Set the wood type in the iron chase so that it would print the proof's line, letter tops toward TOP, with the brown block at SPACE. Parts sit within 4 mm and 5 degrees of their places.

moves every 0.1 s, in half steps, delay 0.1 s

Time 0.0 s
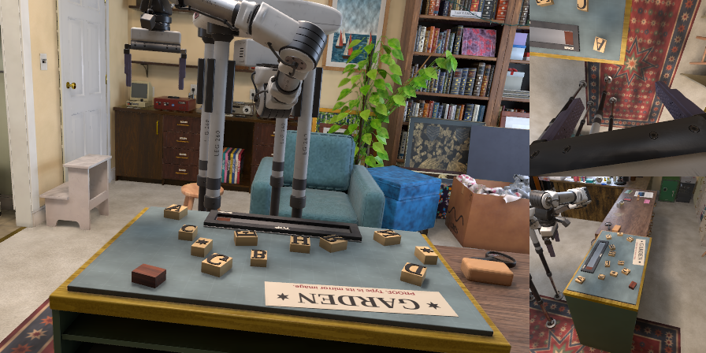C515 R433520515500600500403500476110e519491505

hold
B501498495
B504494482
B508489466
B511485452
B513481442
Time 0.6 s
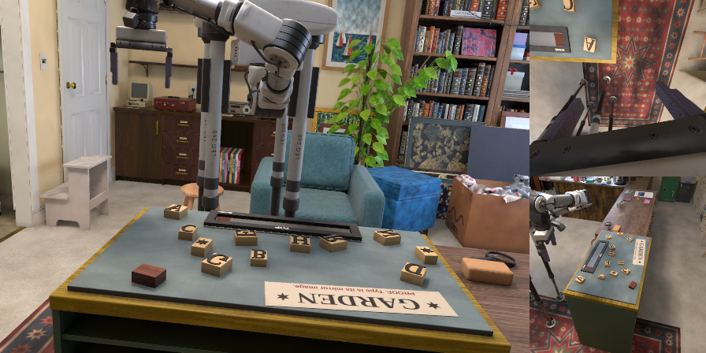C515 R422520517500600500401500483110e509491502

B514480437
B514480438
B513482445
B510486457
B506491472
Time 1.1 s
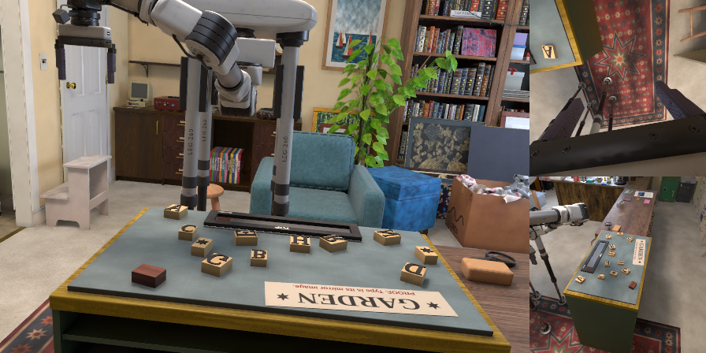C515 R386520527500600500400500505110e468491493

B502497489
hold
hold
hold
hold
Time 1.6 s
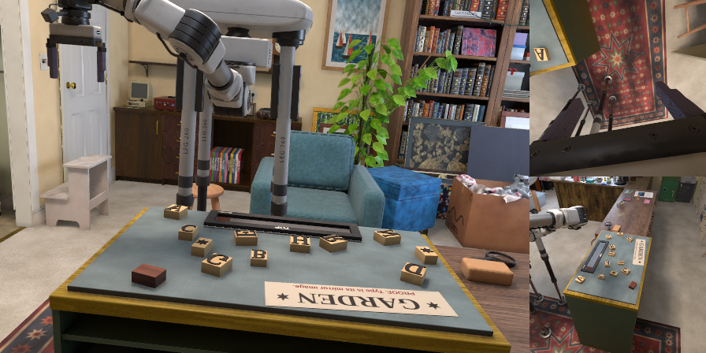C515 R381520529500600500400500508110e459491492

hold
hold
R510508485500502500460
R522518467500502500460
R534528451500502500460
R541534440500504500500
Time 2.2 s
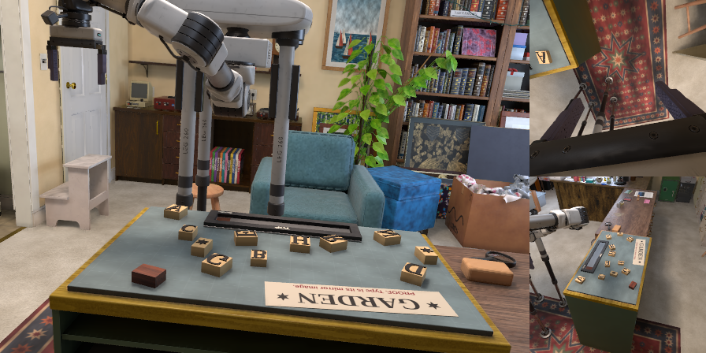C515 R383522526500600500400500509110e462493491

R546540430500506500460e576516488
R552544422500506500470e584510494
R554544420500506500500e579524494
R554546420500506500500e578512502
R554546420499506498500e573510506
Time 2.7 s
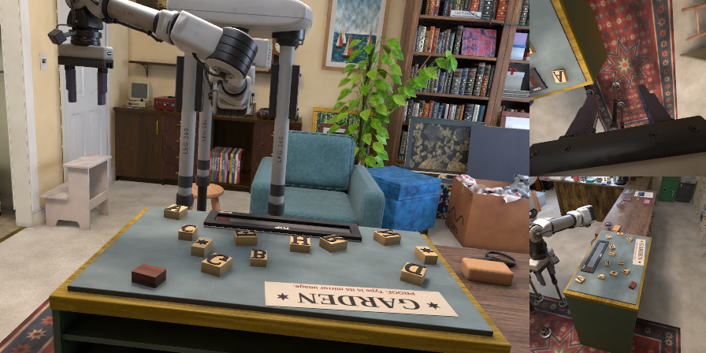C515 R396533506500600501401500514061e482499487

R554544420498506499500e563526502
R552546420500506500500e559538502
R553546418500506500500e557520509
R553546418500506500500e554502515
R554544420498506501500
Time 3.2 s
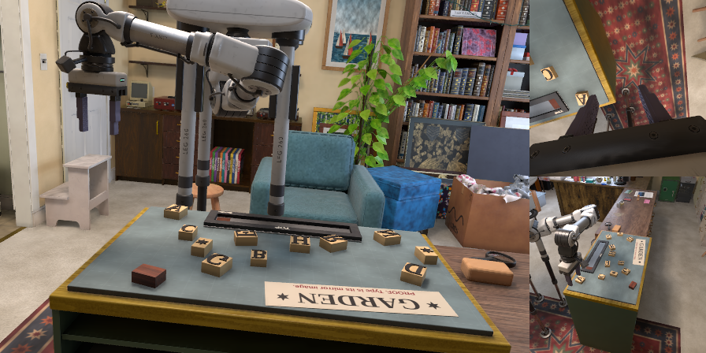C515 R411546484500600501402500520061e500505489

R554544420498506499500
R554544420498506499500
R552544420500506500500
R554546420500504500500
R554546420498504501500
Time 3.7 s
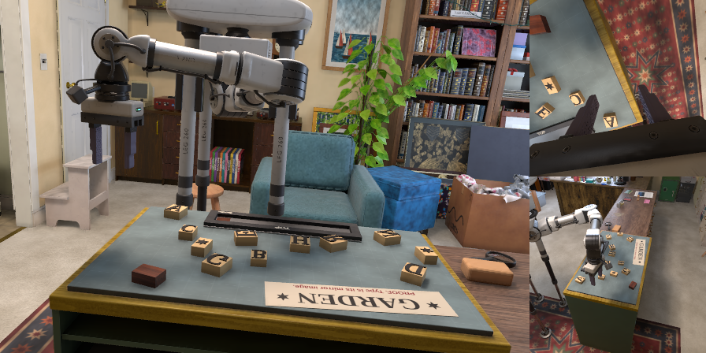C515 R425558462500600501403500525061e510512491

R553546418498506501500
R551544418498506499500
R552544420499506498500
R554544420500506500500
R554544420498506501500
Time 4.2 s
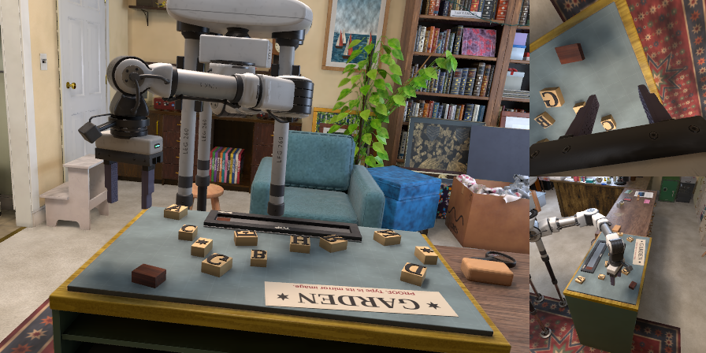C515 R439571439500600501405500530061e514519491

R551544425498506499500
R543540431498504499500
R531528449498504501500
R521516465
R511506482
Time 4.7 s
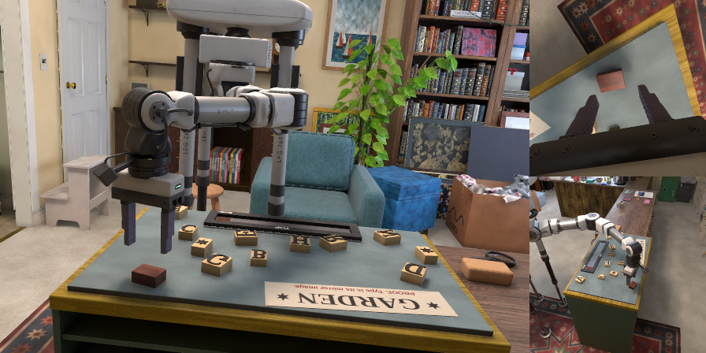C515 R452582421500600501406500535061e511525490

hold
hold
hold
R496510501
R494520502500498500500
R496530501
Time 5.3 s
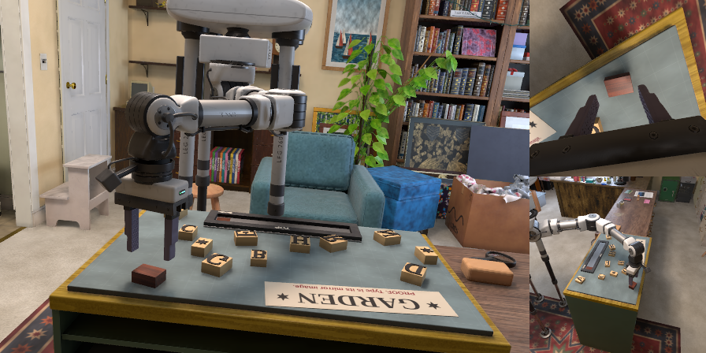C515 R453583418500600500406500535061e511526490

R498534501
R500528500
R500520500
R500512500
hold
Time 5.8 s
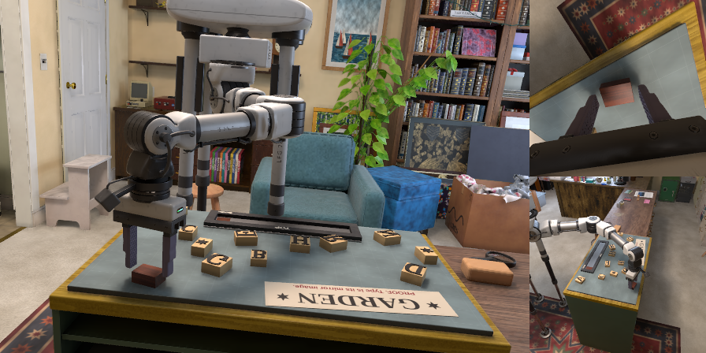C515 R453591419500600500406500534061e510529489

hold
hold
R500498500500500500480
hold
hold
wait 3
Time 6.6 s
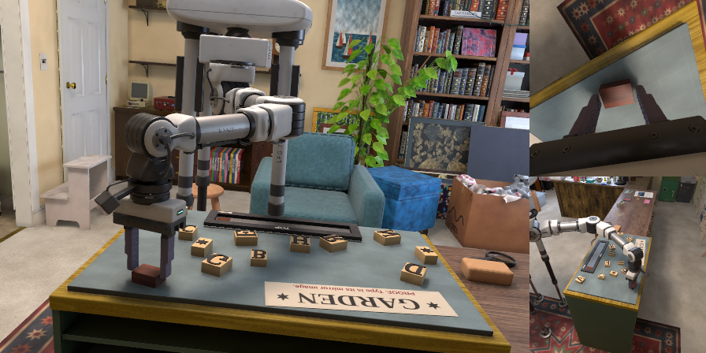C515 R453591419500600500406500534047e510530489

hold
hold
R500488500500500500495
R500464500
R502448506500496500500
R505448517500488500500
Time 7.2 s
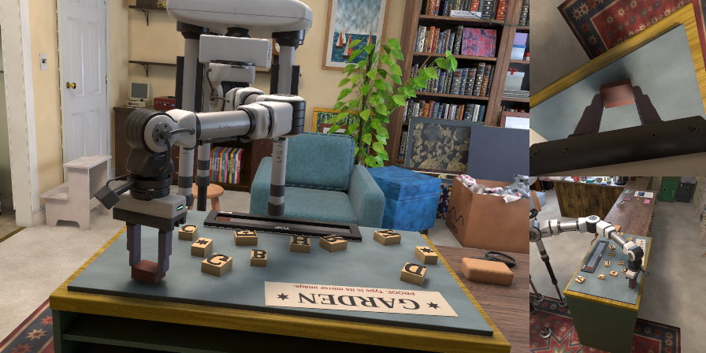C515 R453588419500600500406500534045e510528489

R513464538500474500500
R520484561502458499500
R525496578502446501500
R528500590501440502500e570504542
R532500595501436502500
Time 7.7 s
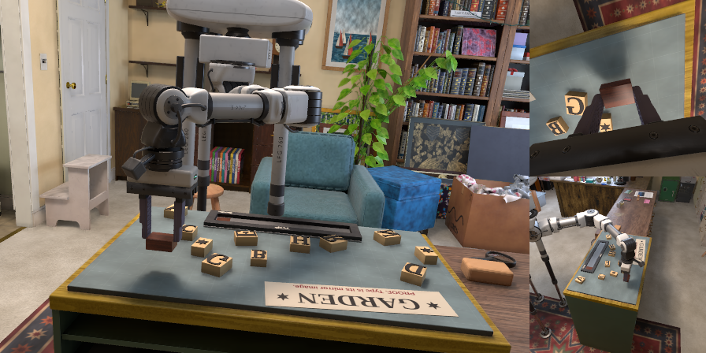C515 R457580431500600500400500505045e522523495

R532502597502434501500
R530502597502432501500
R530500597502432501500
R530500597502434501500
R530500597502434501500
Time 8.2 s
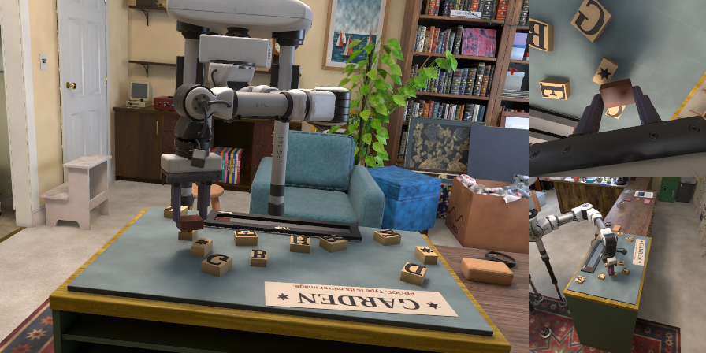C515 R466580457500600499416499446045e540523510

R530500597502434499500
R530500597502434499500
R529502594502436501500e542504567
R528508588502440501500
R523516572502450501500
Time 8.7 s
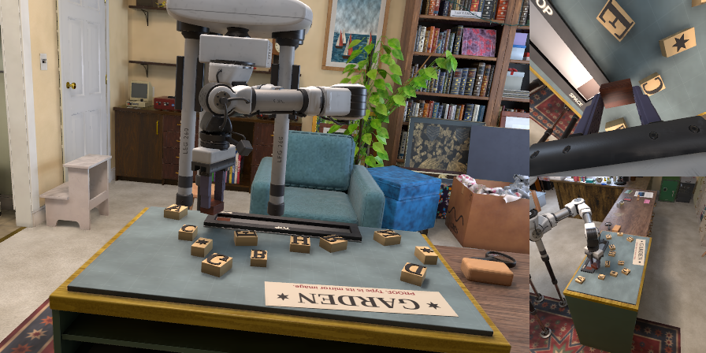C515 R474580483500600499463500407045e554522528

R517526551502464501500
R508524529500478500500
R503512512
R501502502
hold
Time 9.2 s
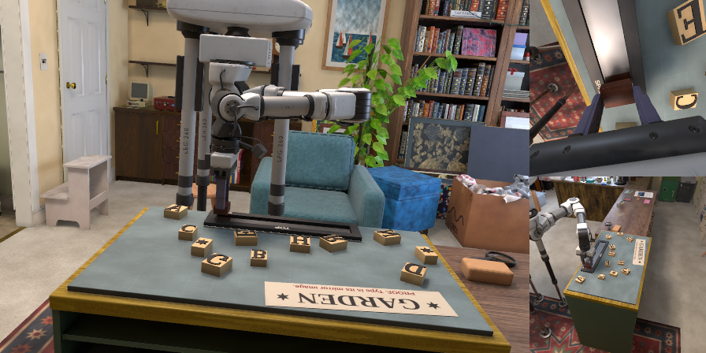C515 R478585495500600500492500400045e559523538

hold
R505506496
R508510493
R505514494
R499514498
R498512499
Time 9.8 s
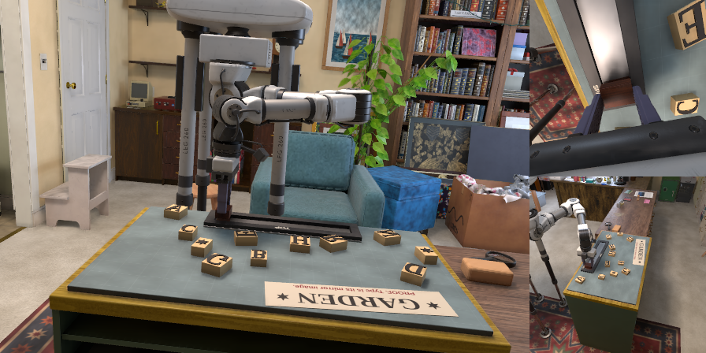C515 R479587494500600500491500400045e559524538

R500510500
R498510501
R496508501
R498506501
R498506501
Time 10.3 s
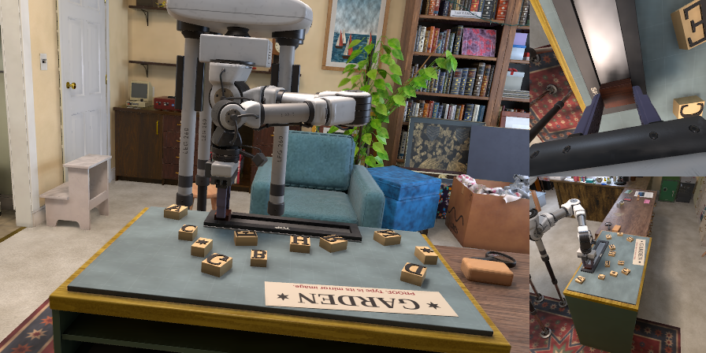C515 R479590494501600500492500400045e559526537

hold
hold
R500500500500500500500
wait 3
R500500500500500500516
hold
hold
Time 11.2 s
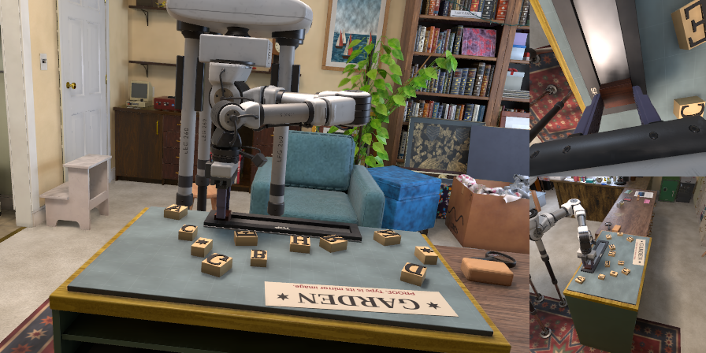C515 R479590494501600500492500400046e559526537

hold
hold
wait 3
R498482501501500502500
R498466499
R497462488500502500500
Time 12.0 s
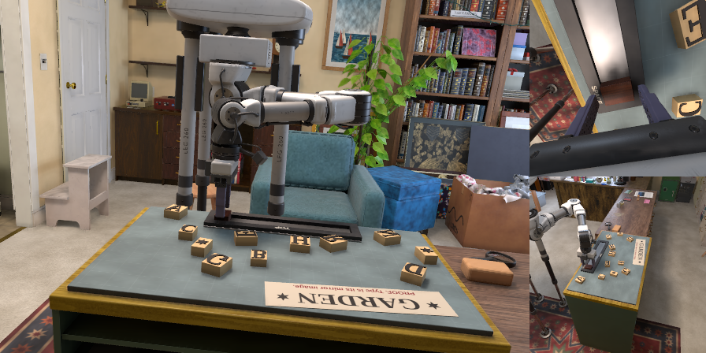C515 R479587494500600500492500400061e559525537

R497468474500504500500
R492482452500506500500
R489496434500508500500
R487502420500508500500
R486500410500510500500
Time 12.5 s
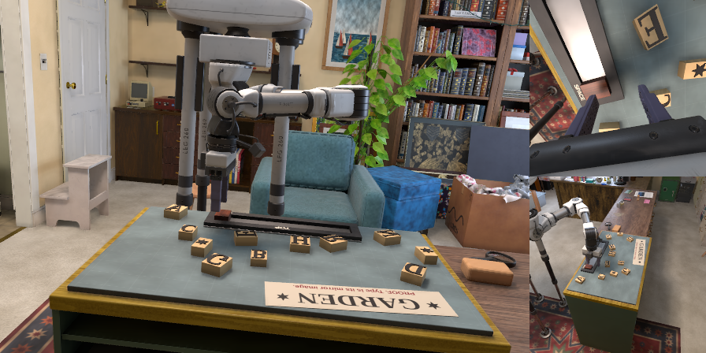C515 R477582484500600500487500401061e555522531

R486500408500510500500
R484502409498510499500
R486504415498510499500
R488506422498510501500
R491512440
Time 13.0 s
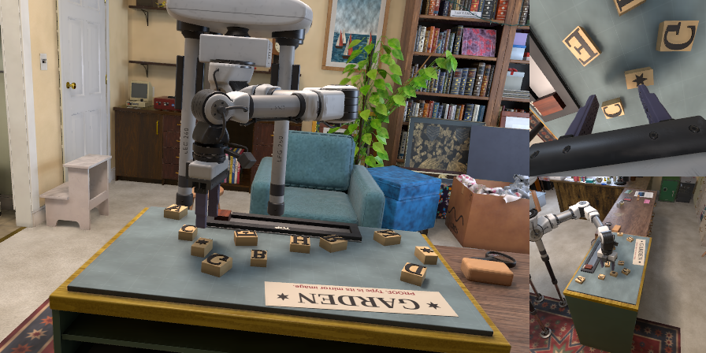C515 R472582458500600501477501403061e545522515

R495516460498504501500
R497512482
hold
R500500500
hold
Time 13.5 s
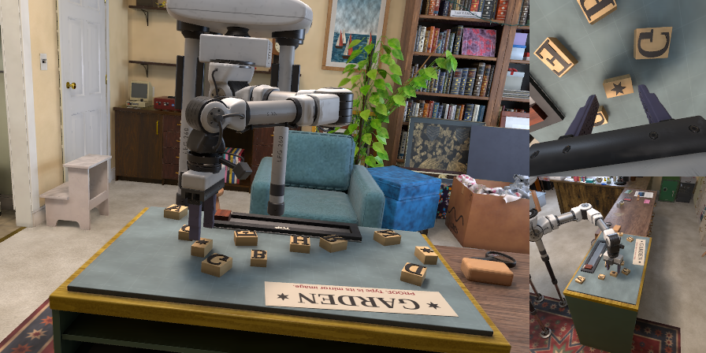C515 R471585451500600500475500403061e541524510

R500502500
R501514498
R503528497
R501530498
R500524500e499520498
hold
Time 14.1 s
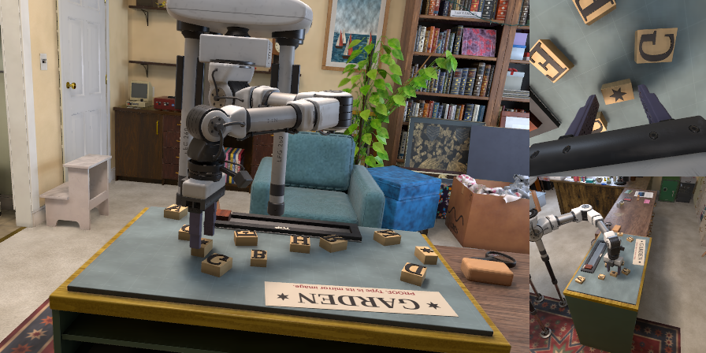C515 R472589450500600500475500403061e541526510

hold
R500500500
hold
R500500500500500500480
hold
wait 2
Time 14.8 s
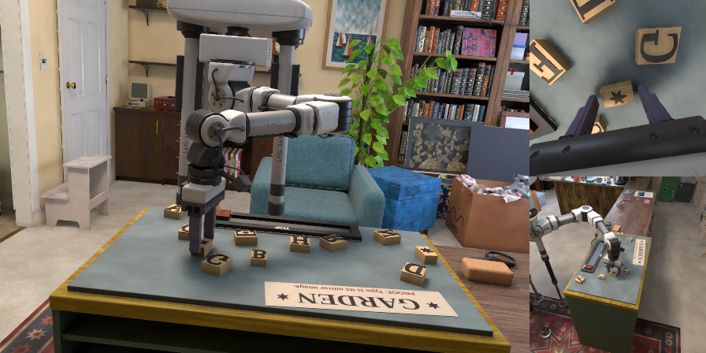C515 R472591450500600500475500403061e541528510

hold
hold
R500496500
R500476500500500500495
R501454502
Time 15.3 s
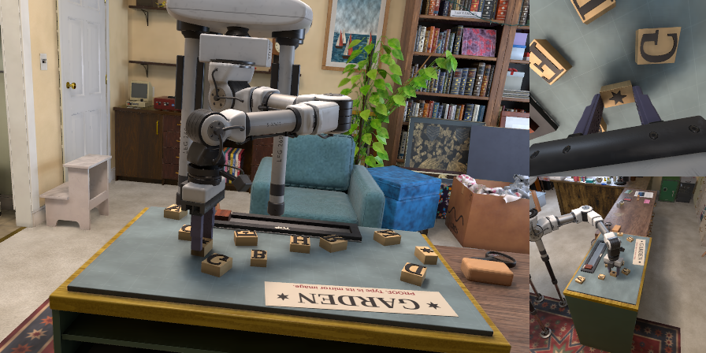C515 R472590450500600500475500403045e541528510

R503446512500498500500
R510454526502496499500
R518474547502494499500
R523492564500492500500
R527500580500490500500
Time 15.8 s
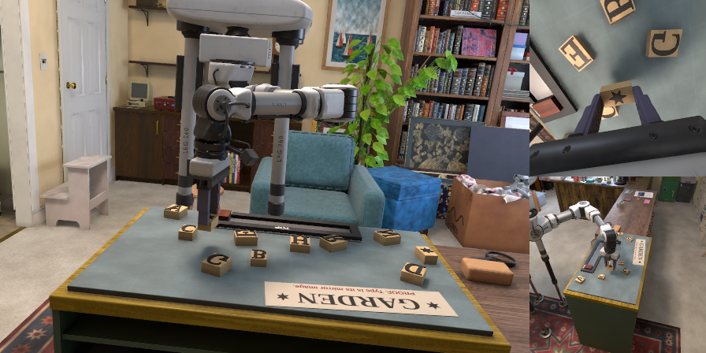C515 R474580458500600500478500402045e544521514

R530500589502490499500
R533500591502490499500
R533500591502490499500
R529504585502490501500e536506573
R527508578501490502500e529510571
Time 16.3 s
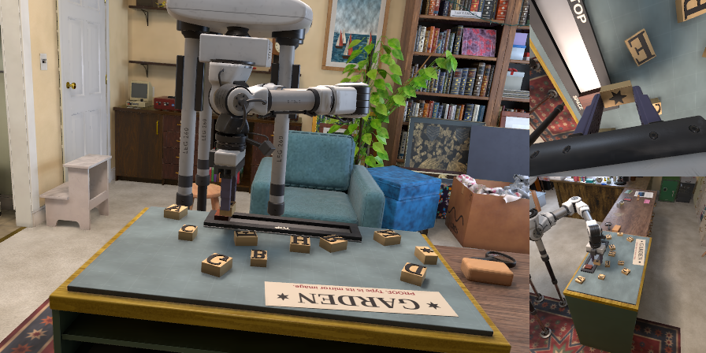C515 R482580480501600500486500401045e556520533

R519516559e522514556
R513520538502496499500
R507514519
hold
hold
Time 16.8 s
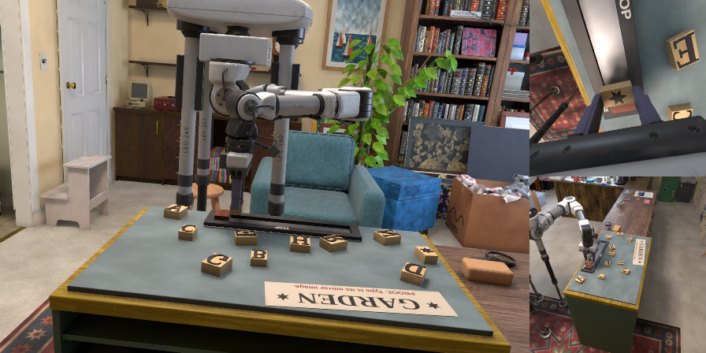C515 R487584493500600500492500400045e562523546

hold
R499510498
R499518498
R498518501
R498516501
R500514500
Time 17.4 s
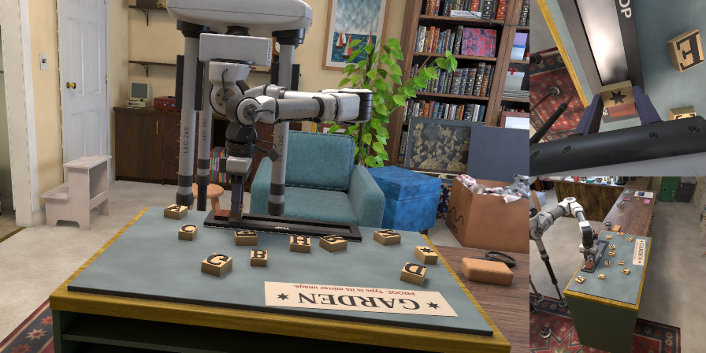C515 R487586493500600501492501400045e562524545

R500512500
R498510501
R496508501
R498506501
R498504501
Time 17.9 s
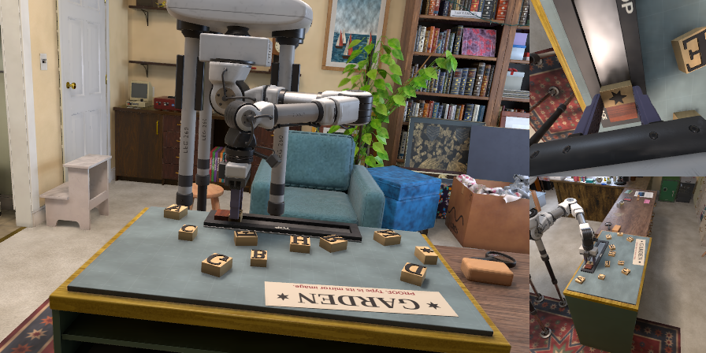C515 R487590493500600501492501400045e561526545

hold
hold
R498500501500500500516
hold
hold
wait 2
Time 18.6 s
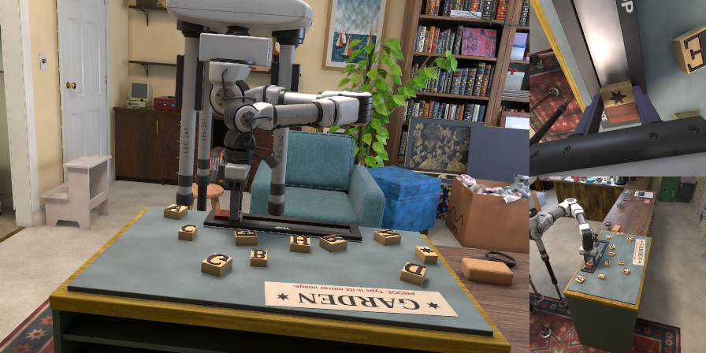C515 R487590493501600500492501400048e561526544

hold
hold
hold
R502482499
R501462496
R498460486500502500500
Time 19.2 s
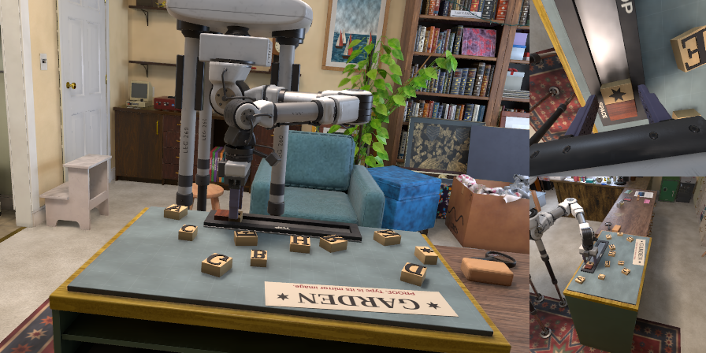C515 R487587493501600500492501400061e561525545

R497470470500504500500
R496484445500508500500
R495494424500514500500
R492500409498516501500
R491502398498516501500
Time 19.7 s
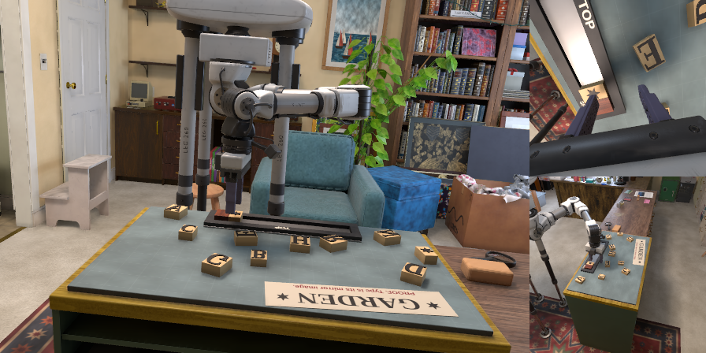C515 R485582482500600501485501401061e558522537

R490502395500518500500
R492500394499518498500e457506431
R492500394498518499500e457508438
R490500395498518501500e453508439
R492502400498518499500
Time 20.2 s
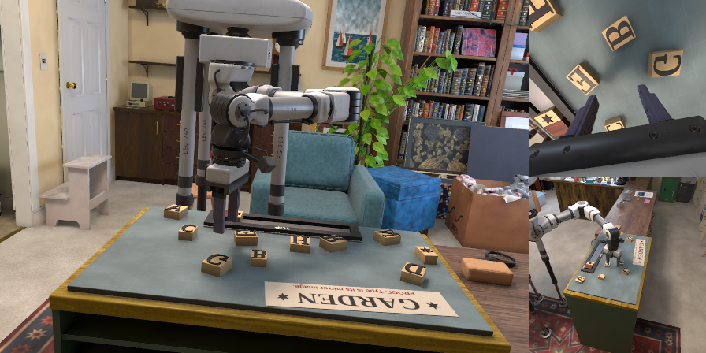C515 R482582451500600501468501405061e547523518

R493506410498516499500
R495512433498512501500
R497518455498508501500
R500512477
hold
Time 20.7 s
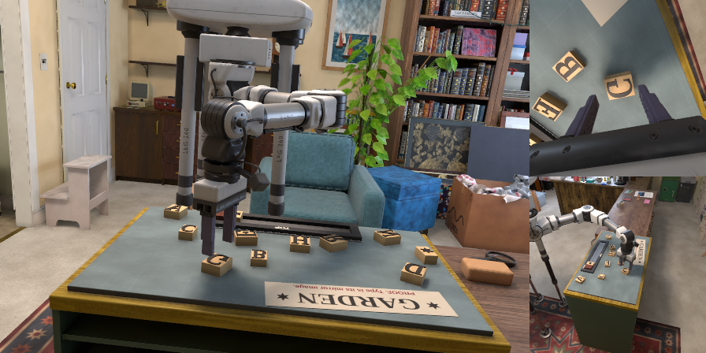C515 R481585433500600501457501410061e536525506

R502500499
hold
hold
hold
R498516501
R498530501
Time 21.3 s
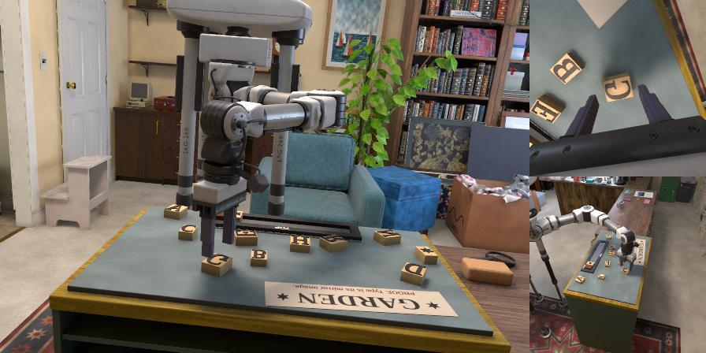C515 R481585432500600500457500410061e536525505

R500532500
R500524500
R500512500
R500504500
hold
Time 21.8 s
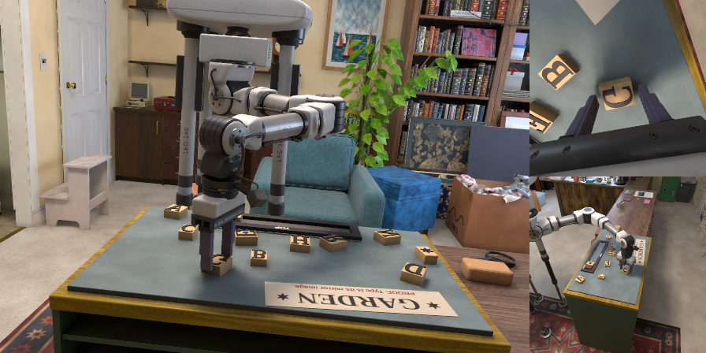C515 R480591432500600500457500410061e535528505

hold
R500500500500498500480
hold
hold
hold
hold
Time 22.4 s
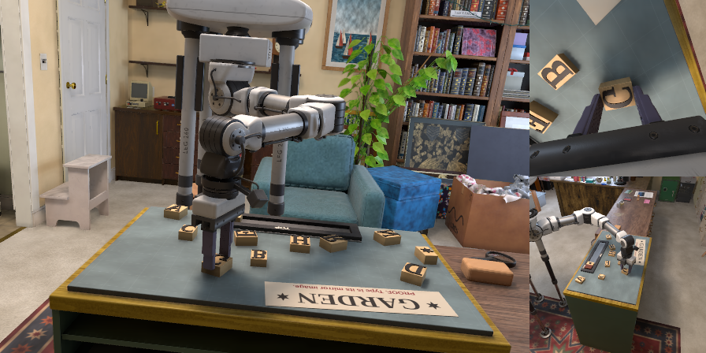C515 R480592432500600500458500409047e536528505

hold
R500496500500500500495
R500474500
R501452502
R504446513500498500500
R506454529500496500500
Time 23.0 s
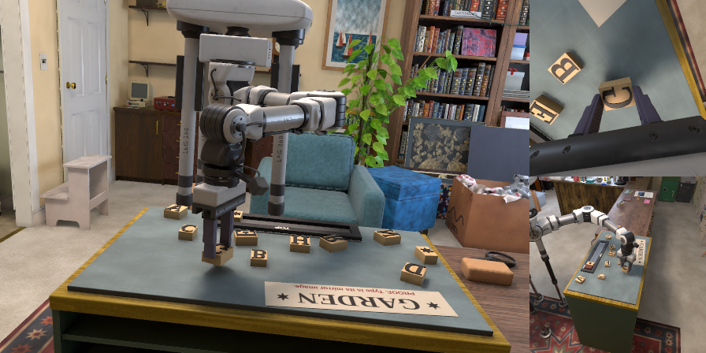C515 R481585433500600500458500409045e536525505

R511474553500492500500
R518492576502488499500
R522500591502484499500
R523500600501482502500e553504568
R522500604501482502500e553508574
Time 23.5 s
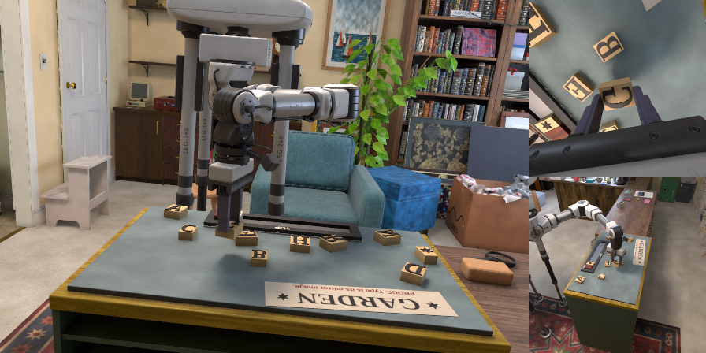C515 R485580451501600499468500405045e546521516

R524500605502482501500
R525500607502482499500
R524502605502482499500
R522504598502484501500
R519508588502484501500
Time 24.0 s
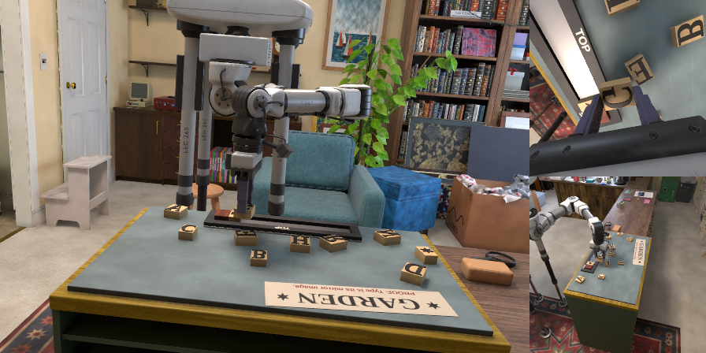C515 R492580479501600499484499401045e559521539

R515516566502488499500
R509522545500492500500
R504516522
R502504506
hold
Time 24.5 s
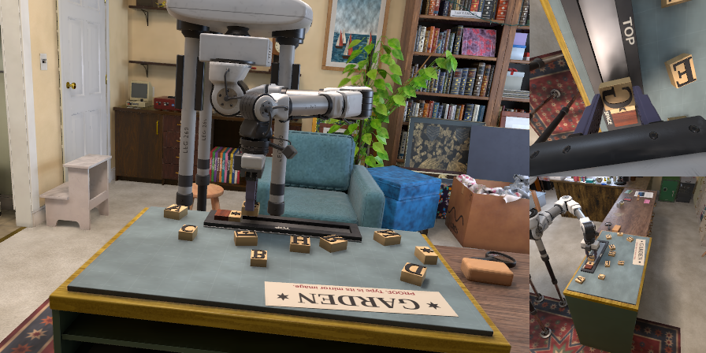C515 R495584493500600500492500400045e564523553

hold
R500510500
R500520500
R500520500
R500514500
R500512500
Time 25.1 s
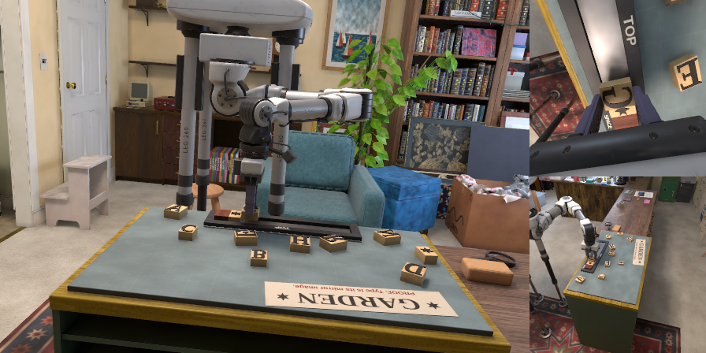C515 R495586493500600500492500400045e564524553

R498512501
R498510501
R496508501
R498506501
R498504501
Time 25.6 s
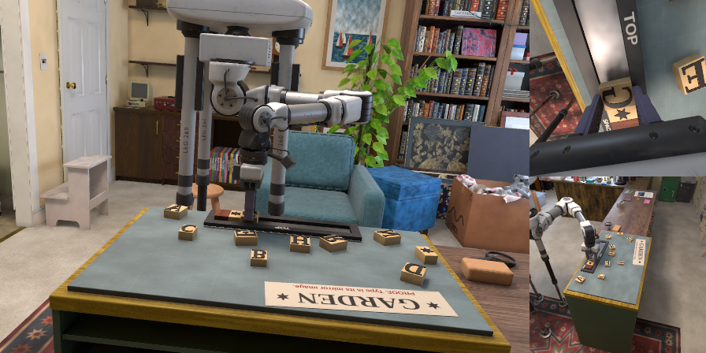C515 R495590493501600500492500400045e564526552

hold
hold
R500500500501500502516
hold
hold
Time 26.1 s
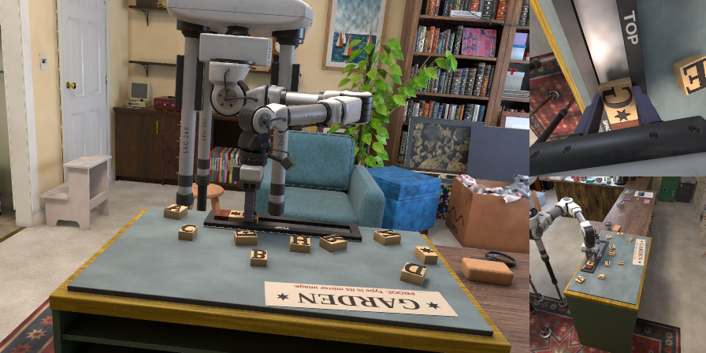C515 R495590493500600500492500400045e564526552

hold
hold
hold
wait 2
R500482500
R498464501500498500500
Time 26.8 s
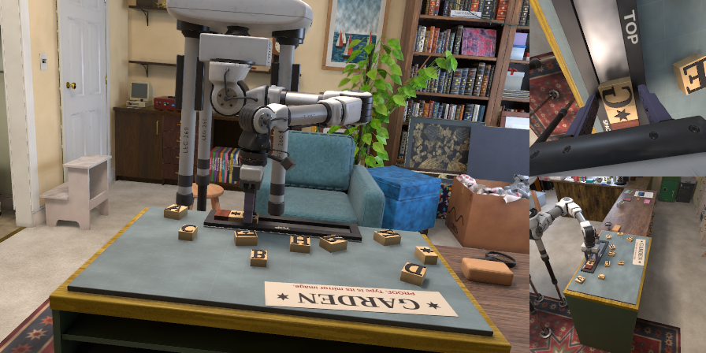C515 R495590493500600500492500400061e564526553

R494460500500488500500
R486466502502474499500
R474480503502454499500e493494475
R464494504500434500500e491498469
R458500506500420500500
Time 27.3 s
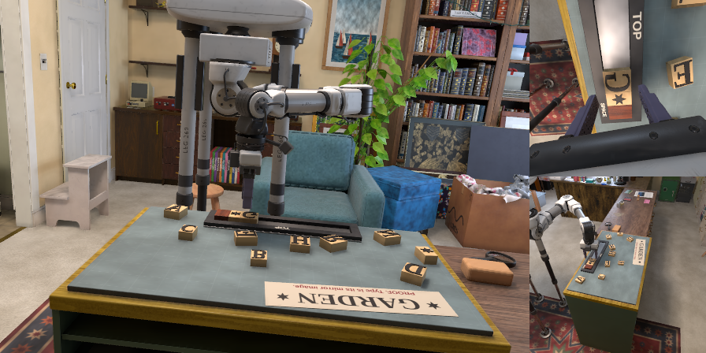C515 R492582493500600500513500401061e563522550

R452500508500412500500
R450500508500408500500
R450500508500406500500
R450500508501406502500
R450500508501406502500
